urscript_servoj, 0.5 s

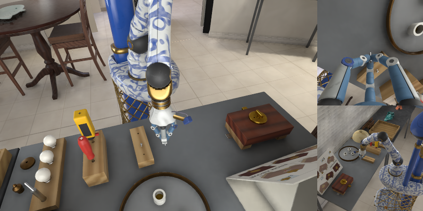R joints -13 27 -32 116 25 36 52, 488 -105 98, 13 -3 -99, 4 -100 3, 0, tips 0 -7 145, 7 4 145, -6 3 145. Torso joints 517. Base. Camera 868 -291 649, -67 30 -68, 46 89 -5
servoj([-0.2248, 0.4770, -0.5629, 2.0182, 0.4446, 0.6233, 0.9037])
rq_move(255)
set_thumb([0.000, -0.007, 0.145])
set_index([0.007, 0.004, 0.145])
set_middle([-0.006, 0.003, 0.145])
set_torso([0.517])
set_base([0.000, 0.000, 0.0000])

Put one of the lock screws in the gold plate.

servoj([-0.5683, 0.4118, -0.5944, 2.0097, 0.4239, 0.6109, 1.3250])
set_thumb([0.000, 0.001, 0.141])
set_index([-0.003, -0.002, 0.138])
set_middle([0.005, -0.003, 0.138])
set_base([0.000, 0.000, 0.0001])
